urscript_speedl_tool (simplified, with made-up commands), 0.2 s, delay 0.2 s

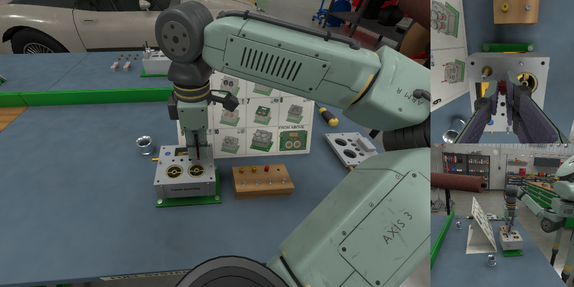R -41 321 305, 0 100 0, 6 0 -100, 9. Base. Head 13 45. Camera 1316, 0 70 71, 100 0 0

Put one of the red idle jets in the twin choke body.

speedl(in_tool([0.000, -0.001, 0.019, 0.00, 0.00, 0.00]), a=5)
rq_move(238)
set_base([0.000, 0.000, 0.00])
set_head([0.00, 0.00])
